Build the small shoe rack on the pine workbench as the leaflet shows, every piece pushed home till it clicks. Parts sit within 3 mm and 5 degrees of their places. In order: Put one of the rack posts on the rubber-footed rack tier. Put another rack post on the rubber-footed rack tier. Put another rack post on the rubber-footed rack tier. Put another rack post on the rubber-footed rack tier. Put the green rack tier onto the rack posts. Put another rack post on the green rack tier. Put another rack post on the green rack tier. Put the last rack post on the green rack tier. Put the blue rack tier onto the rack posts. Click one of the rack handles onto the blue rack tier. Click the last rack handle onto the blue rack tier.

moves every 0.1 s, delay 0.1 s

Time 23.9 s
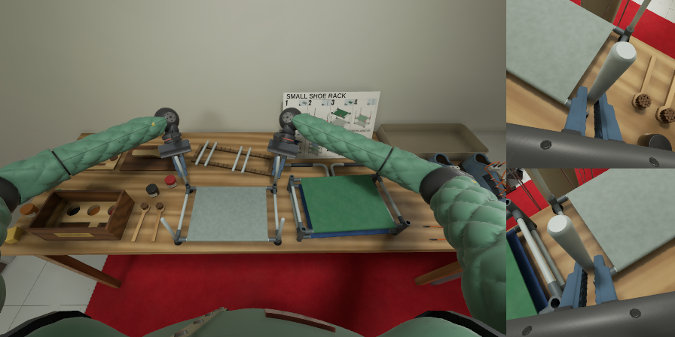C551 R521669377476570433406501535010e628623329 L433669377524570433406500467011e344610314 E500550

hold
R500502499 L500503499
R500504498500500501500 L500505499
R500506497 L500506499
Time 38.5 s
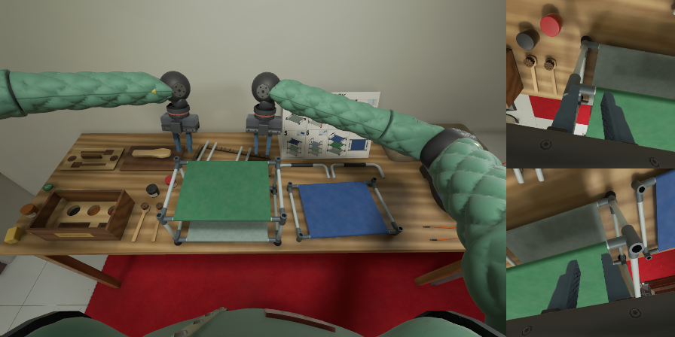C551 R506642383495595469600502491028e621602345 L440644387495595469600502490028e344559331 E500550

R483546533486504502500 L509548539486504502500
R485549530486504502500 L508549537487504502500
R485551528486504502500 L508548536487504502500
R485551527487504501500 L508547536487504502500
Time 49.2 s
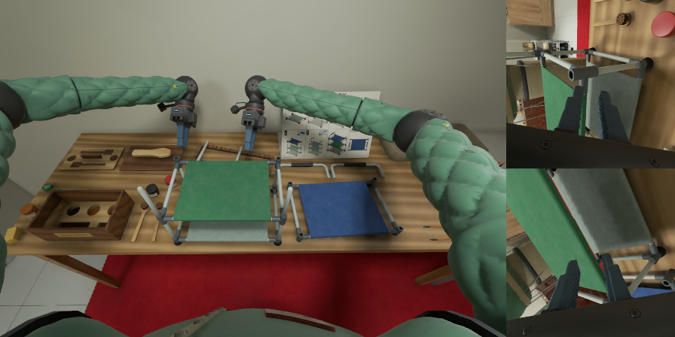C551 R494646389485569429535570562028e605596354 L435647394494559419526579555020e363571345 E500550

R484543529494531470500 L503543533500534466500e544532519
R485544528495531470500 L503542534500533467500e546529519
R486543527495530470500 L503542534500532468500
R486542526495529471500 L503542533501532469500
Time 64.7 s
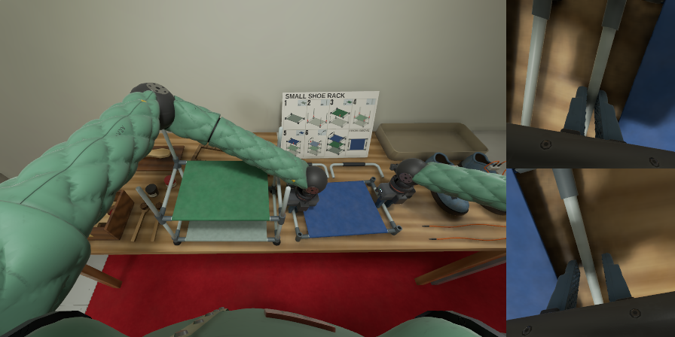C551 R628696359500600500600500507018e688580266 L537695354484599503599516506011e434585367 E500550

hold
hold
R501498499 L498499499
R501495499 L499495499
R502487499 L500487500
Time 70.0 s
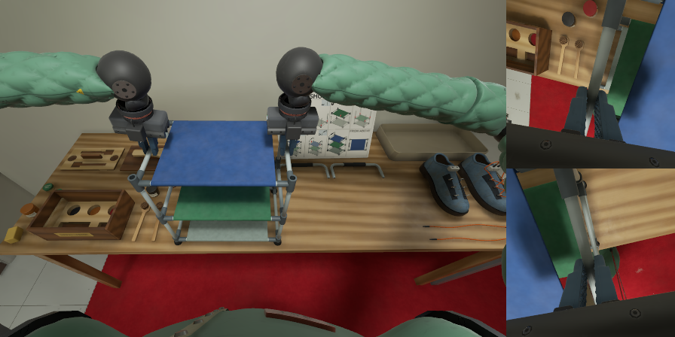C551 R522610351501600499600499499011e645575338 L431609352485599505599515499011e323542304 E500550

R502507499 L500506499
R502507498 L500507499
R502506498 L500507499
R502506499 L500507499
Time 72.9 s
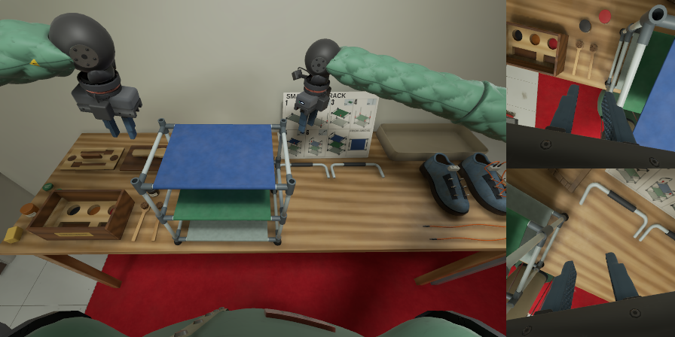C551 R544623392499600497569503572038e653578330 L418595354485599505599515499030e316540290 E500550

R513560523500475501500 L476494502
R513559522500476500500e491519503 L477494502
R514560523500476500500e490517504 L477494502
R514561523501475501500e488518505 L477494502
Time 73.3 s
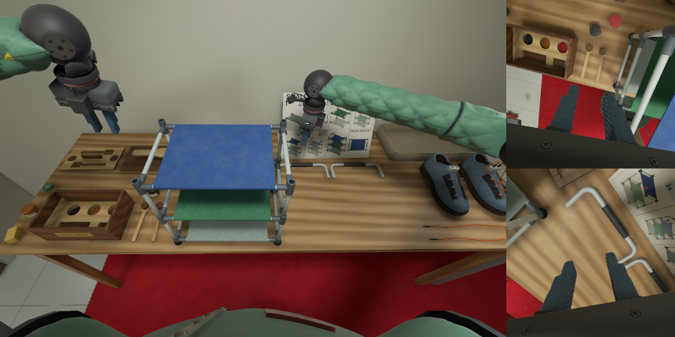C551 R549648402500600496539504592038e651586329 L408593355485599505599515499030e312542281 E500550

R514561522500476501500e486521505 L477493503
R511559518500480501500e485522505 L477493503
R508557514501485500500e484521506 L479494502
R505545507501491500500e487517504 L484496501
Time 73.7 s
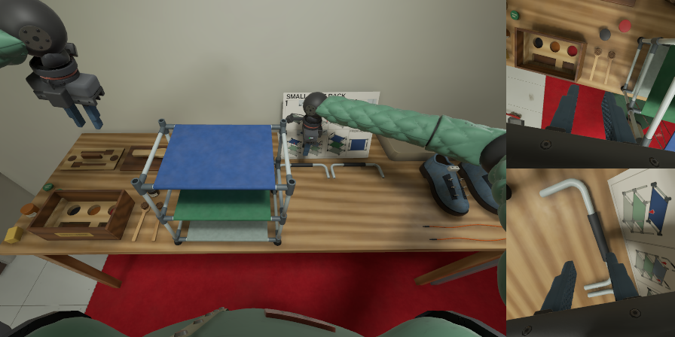C551 R555672411500600495507505600038e647594331 L398590357485599505599515499030e309543274 E500550

R502530502 L490496500
R501515499 L496498499
hold
L501500499
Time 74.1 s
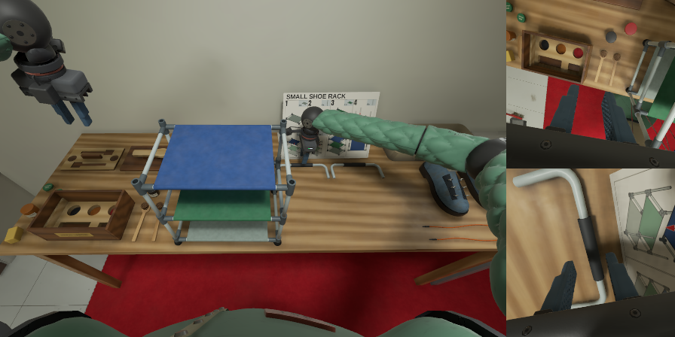C551 R556686413500600495499505600038e644599331 L393589358485599505599515499030e308544270 E500550

hold
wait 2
R501501499 L502500499
R502501499 L503500499
hold
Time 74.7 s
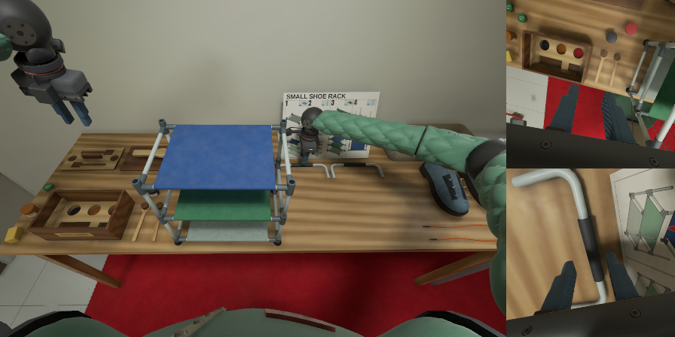C551 R556686413500600496499504600038e644599331 L393589358485599505599515499030e308544270 E500550

hold
hold
Re498495504
Re497487508
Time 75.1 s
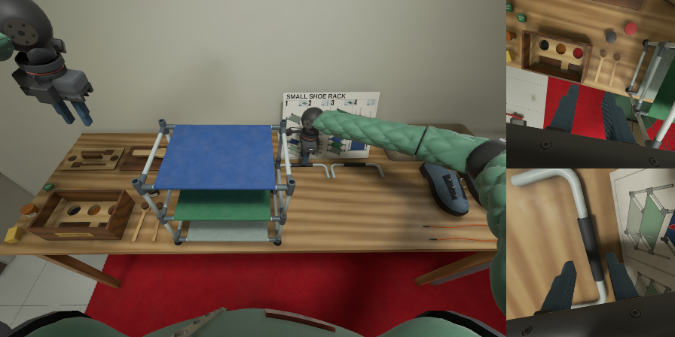C551 R556686413500600496499504600038e644599331 L393589358485599505599515499030e308544270 E500550

Re497480511
Re496478512
Re496476512
Re495476512
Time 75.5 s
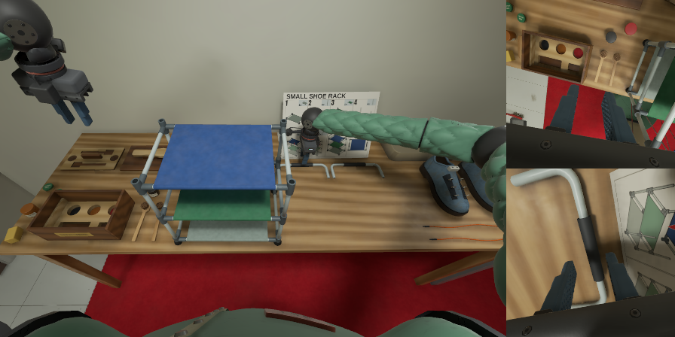C551 R556686413500600496499504600038e644592334 L393588358485599505599515499030e308544270 E500550

Re494481511
R501500499
hold
hold
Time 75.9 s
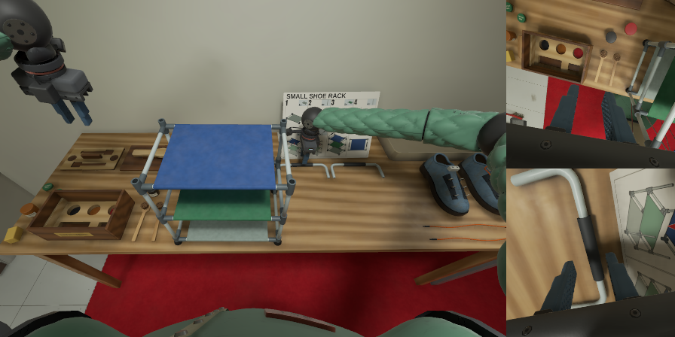C551 R557686413500600496499504600038e644584337 L393588358485599505599515499030e308544270 E500550

R501503499
R500507499
R500513499
R500517499
R501520499
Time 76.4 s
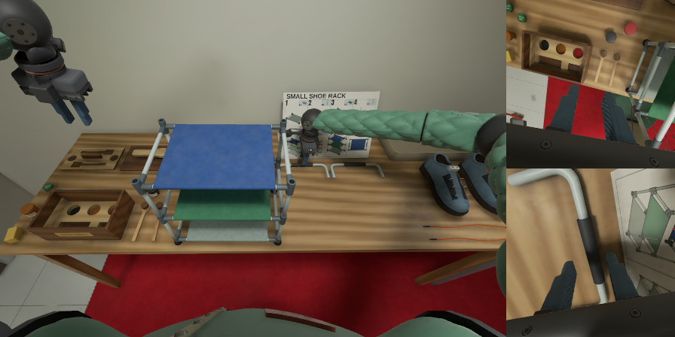C551 R556689413500600496499504600038e643585337 L393588358485599505599515499030e308544270 E500550

R501520499
R501515499
R501509499501500500462
R501505499e495501503
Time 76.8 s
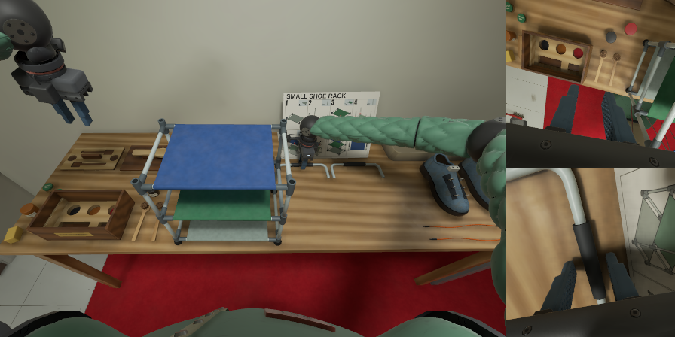C551 R556696413500600495499505600038e641589337 L393588358485599505599515499030e308544270 E500550

hold
hold
R500500499
R500495499
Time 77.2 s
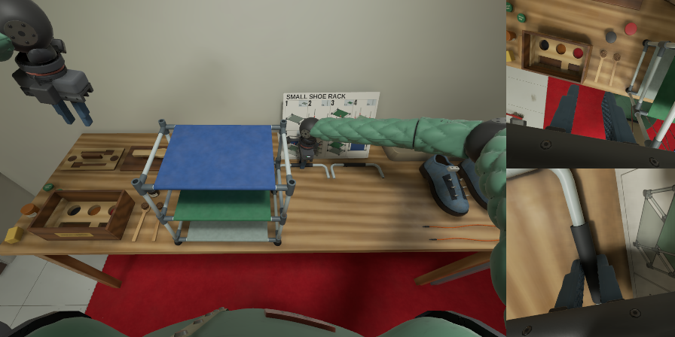C551 R557698413500600496499504600017e641590338 L393589358485599505599515499030e308544270 E500550

R500487499501499501500
R500471499502498503500
R499456499504496504500e515481494 L502500498
R497444499506493507500e520474491
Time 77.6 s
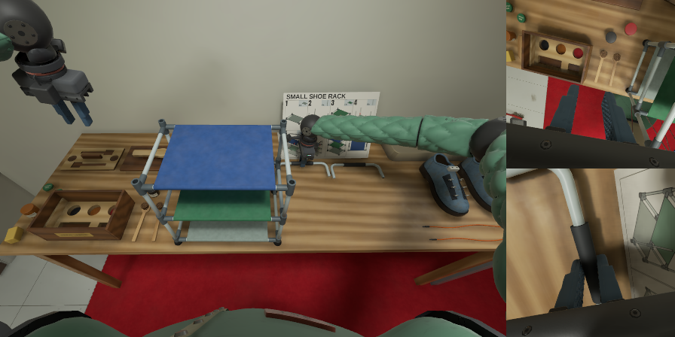C551 R556692413499600497498503600017e643587336 L393589358485599505599515499030e308544270 E500550

R495440498508491509500
R494435499509490510500
R494434499510490510500 L501500499
R494435499509490510500e520479484
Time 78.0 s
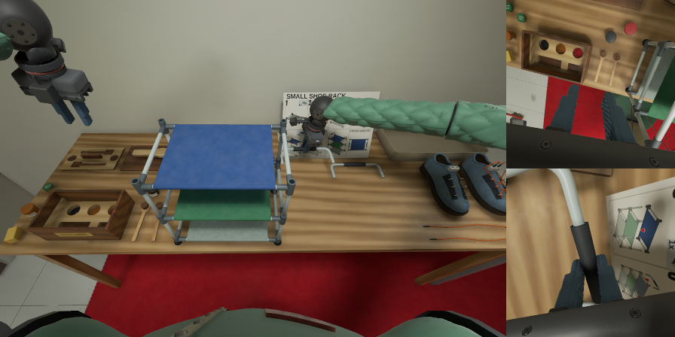C551 R554667413488599508487491599017e653577330 L393588358485599505599515499030e308544270 E500550

R494434499510489510500e518477485
R493435499509489510500
R493434498510490511500
R493434498509490511500
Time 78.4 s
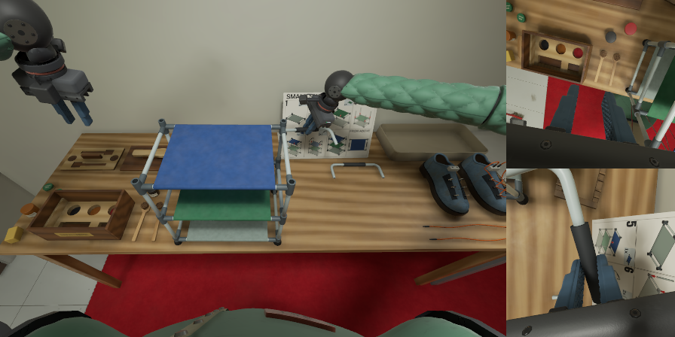C551 R551640413472594518475475593017e662568323 L393588358485599505599515499030e308544271 E500550

R494434498510490510500e512485487
R493435498510490510500e509483490
R490438496510490510500
R480448490509489510500
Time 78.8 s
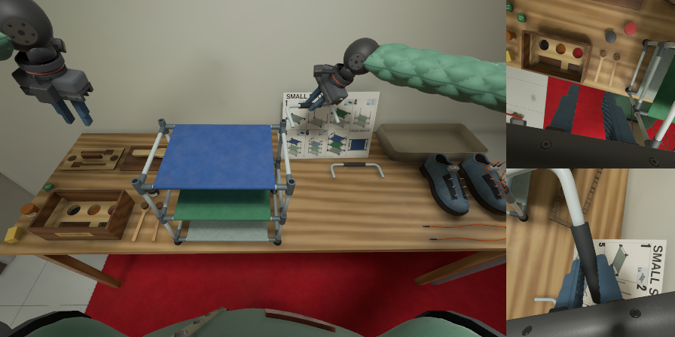C551 R548612413456586526467458584017e668561316 L393588358485599505599515499030e308544271 E500550

R467461484509489510500
R453477477509490510500e493504509
R444485472510490510500e491507512
R441491469510490510500e487509516
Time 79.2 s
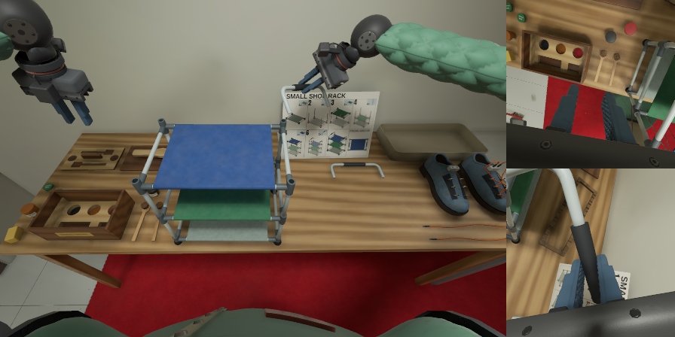C551 R535595407441575529462442572017e668560316 L393588358485599505599515499030e308544271 E500550

R440492468510489511500
R441492468510489511500
R441490468510490511500
R441491468509490510500e476513525
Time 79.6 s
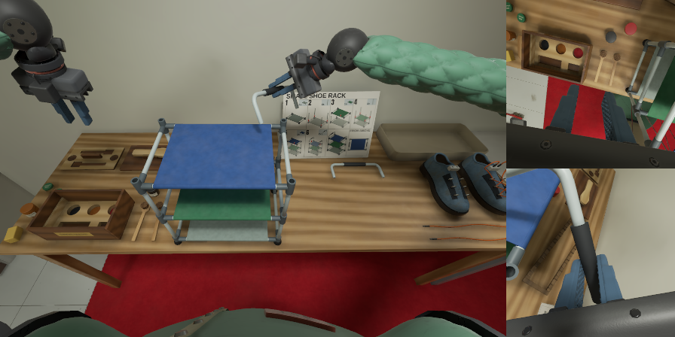C551 R510590395427562529462427557017e663565322 L393588358485599505599515499030e308544271 E500550

R441491467509490510500e471514527
R442491468510490510500e469517527
R442491467510490510500e465520528
R442490467510489510500e463522528
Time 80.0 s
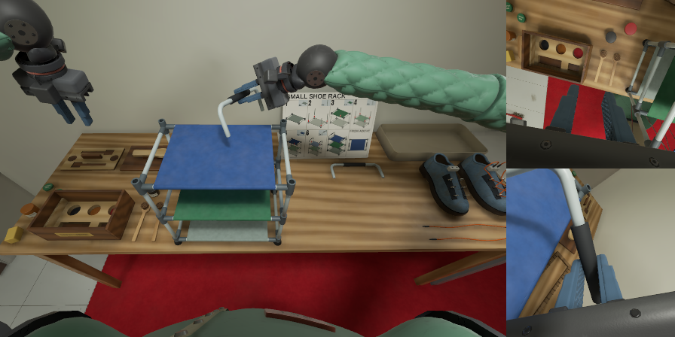C551 R486587382415547525465416541017e652571332 L393588358485599505599515499030e308544271 E500550

R442490467510489511500e460525527
R442490467510490511500e455526527
R443491467510490510500e454529525
R443492466510490510500e449528524
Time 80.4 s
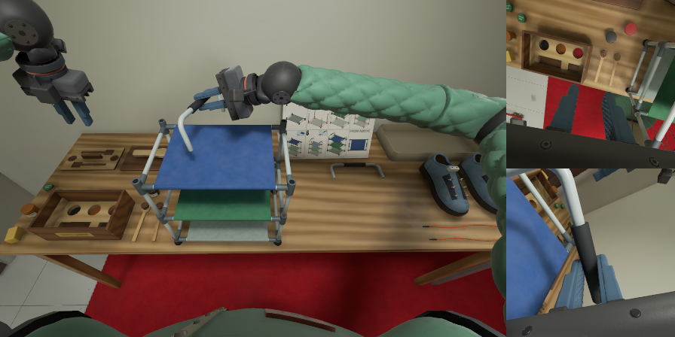C551 R461583370407531517473407524017e636581344 L393589358485599505599515499030e309544271 E500550

R445493468509490510500e450527521
R450498470509490510500e453524517
R459503474508491509500e461519512
R475507482507494507500e476509507
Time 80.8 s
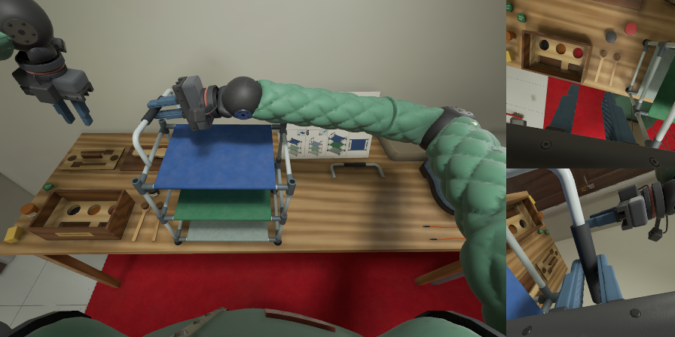C551 R438580357402517506484402508017e616593352 L394588358485599505599515499030e309544271 E500550

R486508488505496505500e487502505
R496505495502498503500e496496503
Re499494503
hold
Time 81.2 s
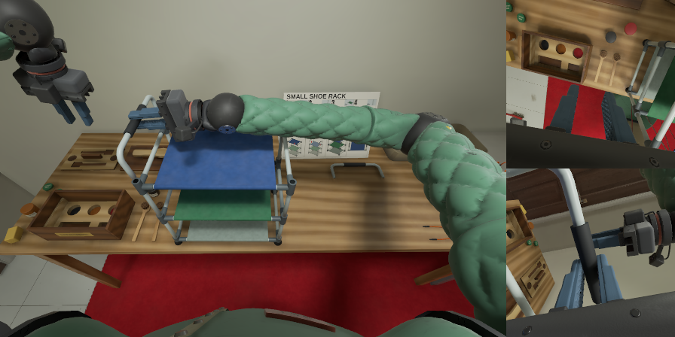C551 R430583352400509500491400500017e609597354 L394588358485599505599515499030e309544271 E500550

R501501498
hold
R502503498
R502504498500500501500
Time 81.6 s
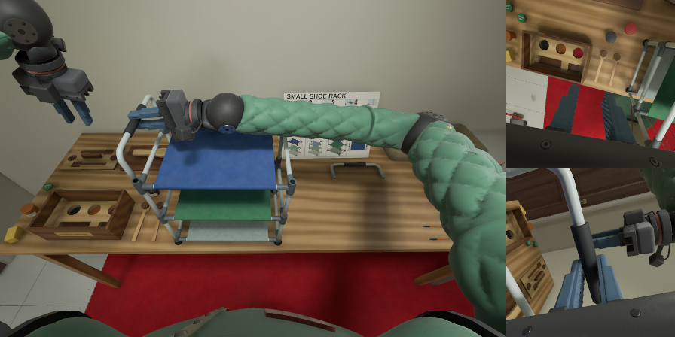C551 R430582352400509500491400500017e609597354 L394588358485599505599515499030e309544271 E500550

R502506498500501502500
R502506498
R502506498500500501500
R501505499
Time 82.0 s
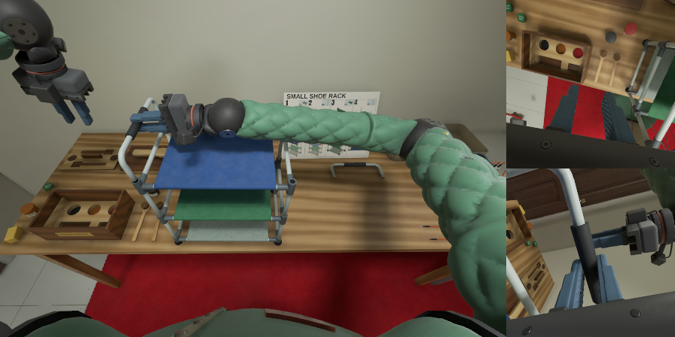C551 R431585352400507501493400500017e609602352 L394588358485599505599515499030e309544271 E500550

R501506499
R501507498
R501507498
R501506498
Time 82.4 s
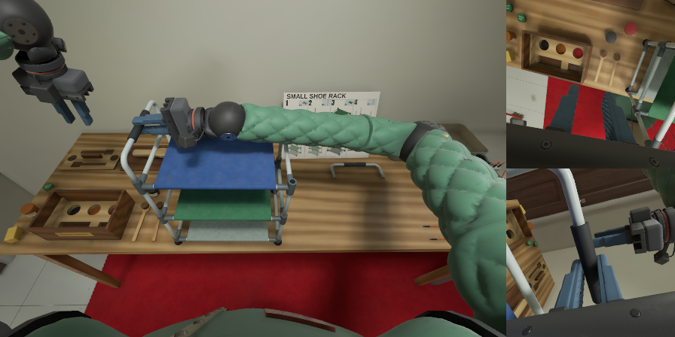C551 R431587352400507501493400500017e610603351 L394588358485599505599515499030e309544271 E500550

R501506498
R502507498
R502507498
R502506498
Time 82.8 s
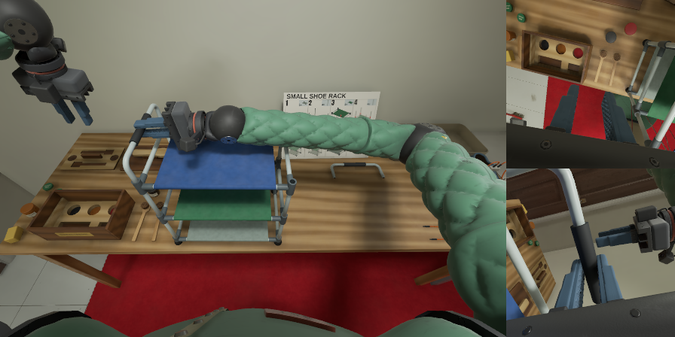C551 R431589352400507501493400500017e610604351 L394588358485599505599515499030e309544271 E500550

R502506498
hold
hold
R501507498
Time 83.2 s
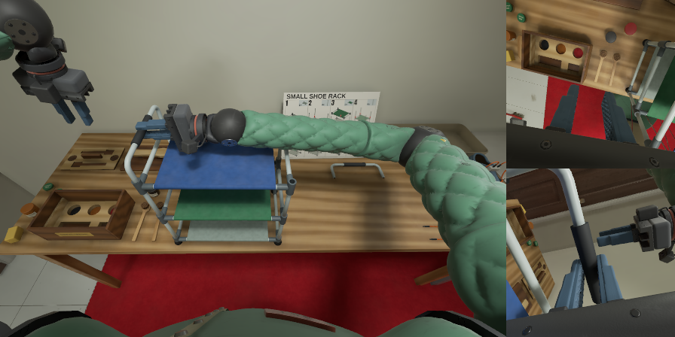C551 R431590352400505501495400500017e610606350 L394588358485599505599515499030e309544271 E500550

hold
R501507498
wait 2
R501503498500500498515e499493503
R500501498500500498521e499493503
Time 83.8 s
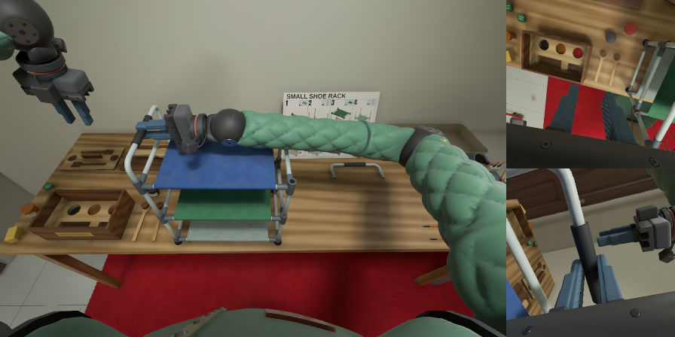C551 R431590352400505501495400500017e610605350 L394588358485599505599515499030e309544271 E500550

R500500498e499492504
Re499492504
hold
R503499498
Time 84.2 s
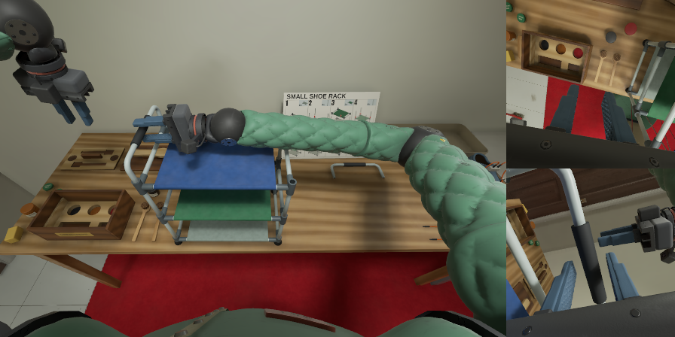C551 R431591352400507501493400500038e610605350 L394588358485599505599515499030e309544271 E500550

R509499498
R517499499
R532498502499501499500
R545498506497503497500
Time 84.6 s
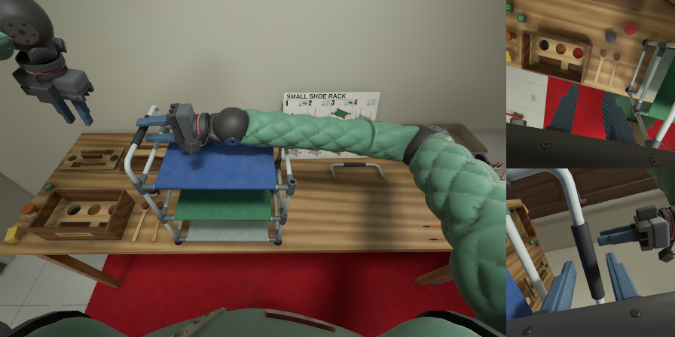C551 R434590352400507501493400500038e613603350 L394588358485599505599515499030e309544271 E500550

R555498512494506494500e552468483
R559500517492508492500e554466479
R561502521491509491500
R562502523490510490500
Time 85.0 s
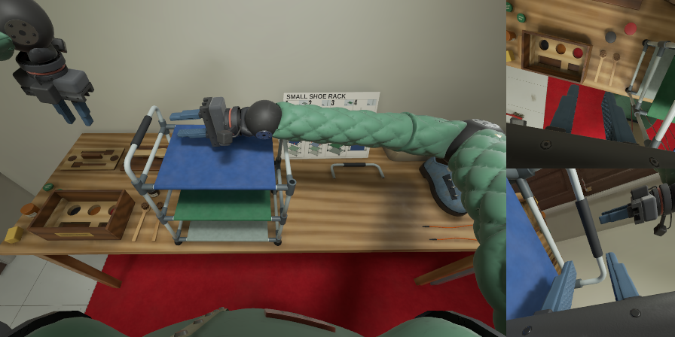C551 R455590357401515508486401509038e634593342 L394588358485599505599515499030e309544271 E500550

R562502523490511489500
R561503522490511489500
R562503523490510489500
R562504523489510489500
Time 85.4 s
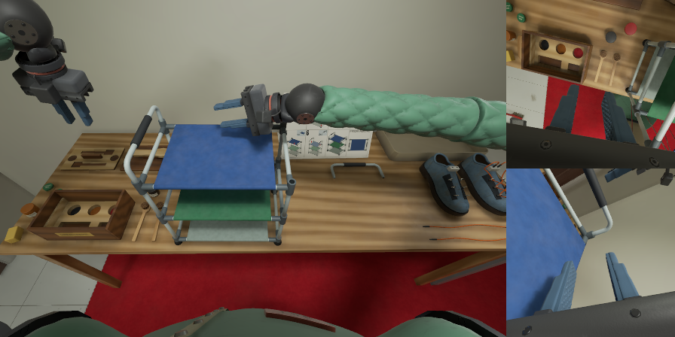C551 R480590367407531520475407526038e654576330 L393588358485599505599515499030e308544271 E500550

R562503523489511489500
R562504522489511489500
R562505522490510489500
R562508522490510489500
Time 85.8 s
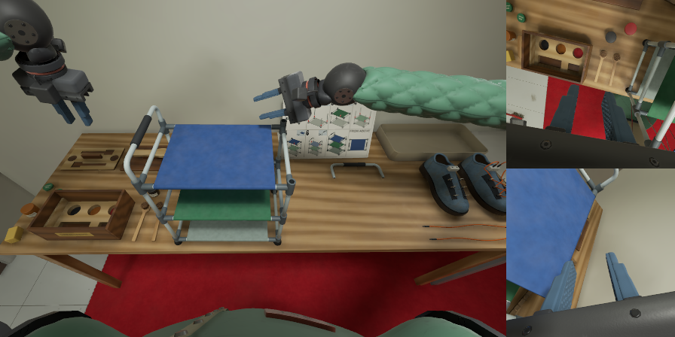C551 R506591377417548527467417544038e669563315 L393588358485599505599515499030e308544271 E500550

R560517521490511489500e517490475
R556526520489511489500e511493482
R554536519489511489500e508498486
R550542517490511489500e506501490
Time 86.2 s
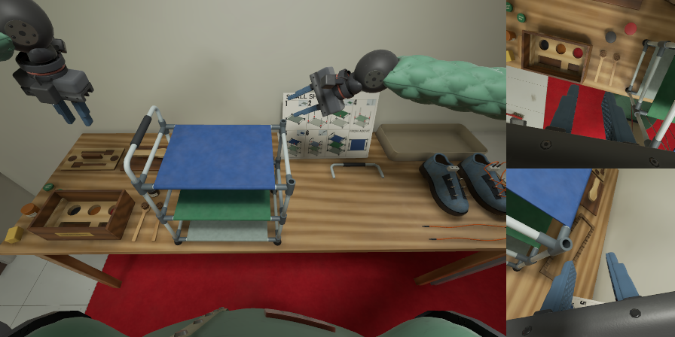C551 R531598386430564530463430562038e677559303 L393589358485599505599515499030e308544271 E500550

R550546516490511489500e504502493
R549545516490511489500
R548544515489511489500
R549546515489511488500
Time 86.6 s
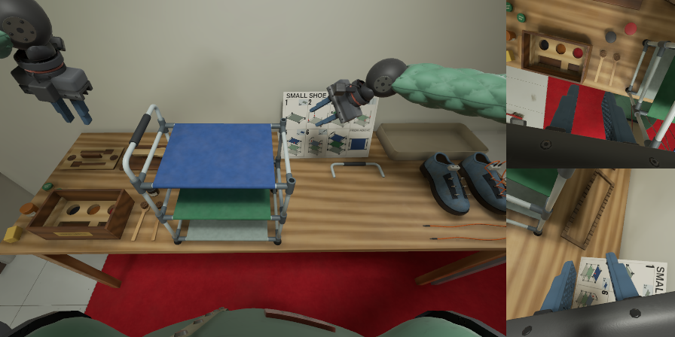C551 R551614393445578529465446576038e679559299 L393587358485599505599515499030e308544271 E500550

R548545515490511489500
R549546515490511489500e496503507
R549544515490511489500
R549544515489511489500
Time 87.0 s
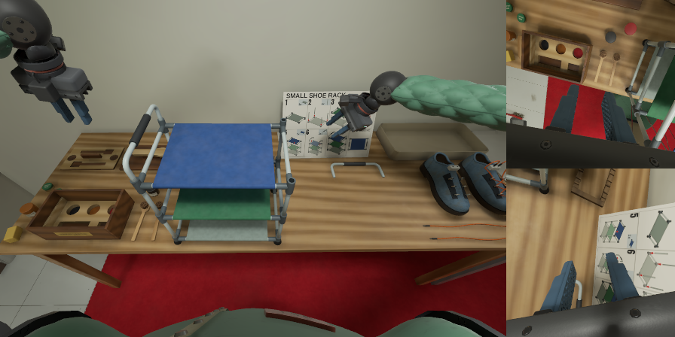C551 R571633400462589524471464589038e679561298 L393588358485599505599515499030e308544271 E500550

R549546514489511489500
R549545514490511488500
R549545514490511488500e488507519
R549544515490511489500e486506522
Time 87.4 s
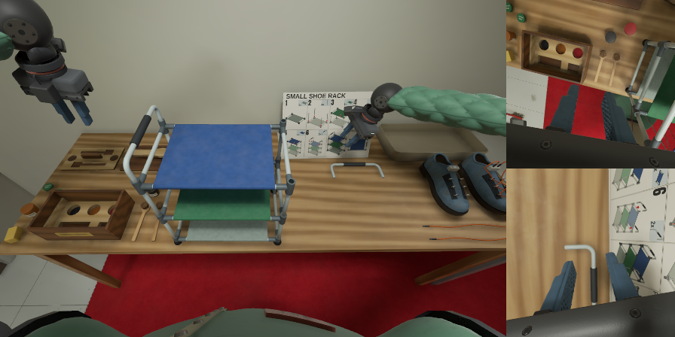C551 R591652406479597514481482596038e677565302 L393588358485599505599515499030e308544271 E500550

R546544514490510489500
R544546512490510489500
R534545510492508492500
R524542507495506494500e484514519
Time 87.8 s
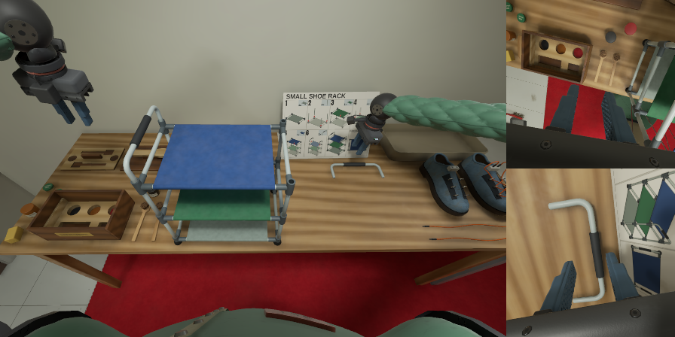C551 R611671412495600501494499600038e672569310 L393588358485599505599515499030e308544271 E500550

R513534503
R505522501500501498500
R501512498
hold
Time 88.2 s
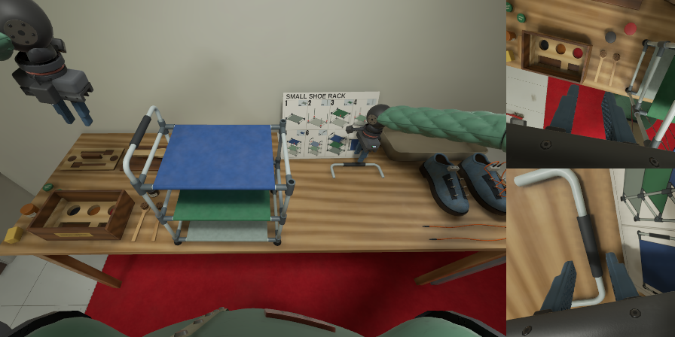C551 R618685414500600496500504600038e667574314 L393588358485599505599515499030e308544270 E500550

hold
hold
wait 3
R499500500
hold
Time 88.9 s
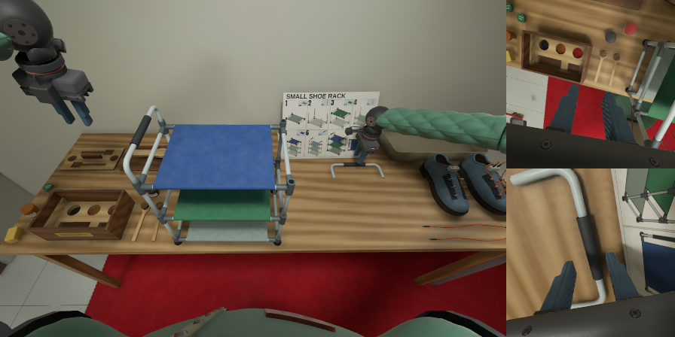C551 R618686414500600496500504600038e667574315 L393588358485599505599515499030e308544271 E500550

hold
hold
R500503499
R500507498
R500514498
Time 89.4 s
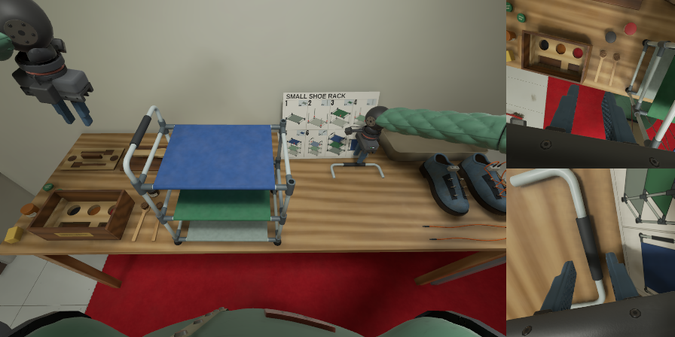C551 R618686414500600496500504600038e667574315 L393588358485599505599515499030e308544271 E500550

R500518498
R500521498
R501520499
R501516499
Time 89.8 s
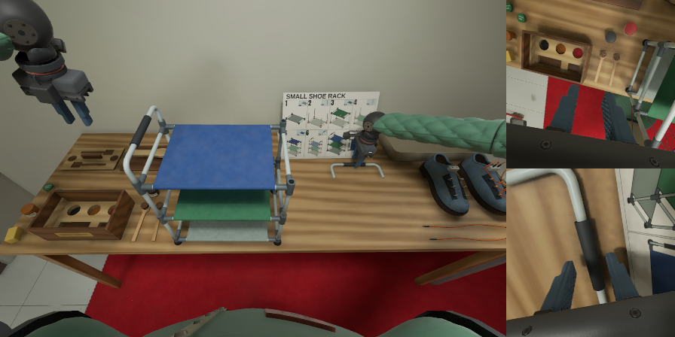C551 R617693414500600496500504600038e666578316 L393588358485599505599515499030e308544271 E500550

R500510499500500500462e494504506
R500504499e495501506
R500501499
hold
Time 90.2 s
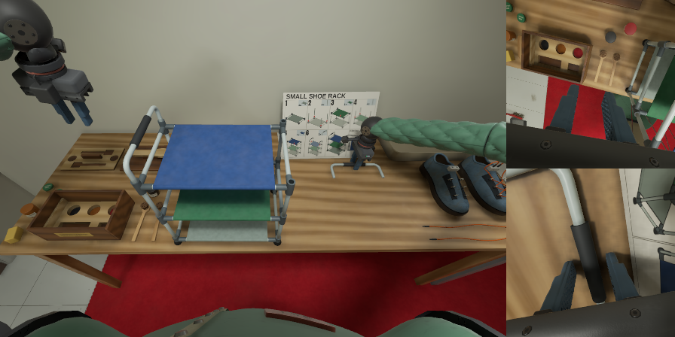C551 R618697414500600496500504600037e664579317 L393588358485599505599515499030e308544270 E500550

hold
hold
R500499499
R500494499
R498486498501499501500
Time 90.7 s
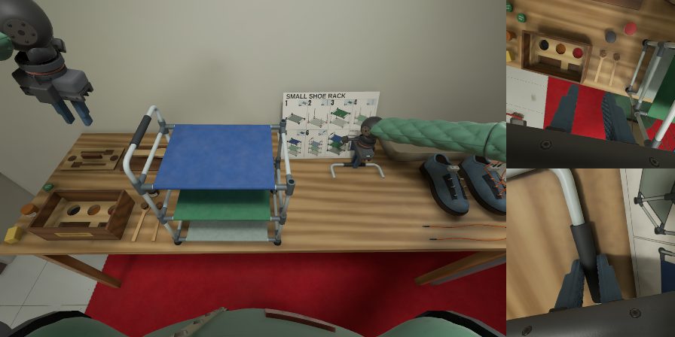C551 R618697414500600496500504600017e664579317 L393588358485599505599515499030e308544271 E500550

R490474494503496504500
R482463489506493507500
R472456483510490510500e520484476
R464453479512487512500e522483471
